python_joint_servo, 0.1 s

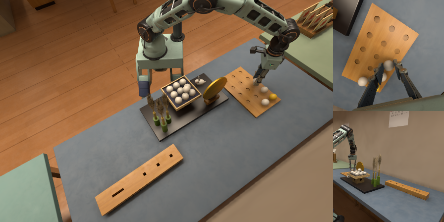R joints -51 47 32 78 -26 62 8, 228 555 61, 0 1 -100, -98 18 0, 35. Torso joints 276. Base. Camera 792 139 772, -47 -8 -88, -2 100 -8
arm.servo_j([-0.885, 0.816, 0.563, 1.366, -0.456, 1.082, 0.131])
arm.gripper.move(0.035)
torso.move(0.276)
base.move(0.000, 0.000, 0.000)

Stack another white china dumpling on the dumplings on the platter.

arm.servo_j([-0.818, 0.705, 0.588, 1.489, -0.418, 1.078, 0.118])
arm.gripper.move(0.030)
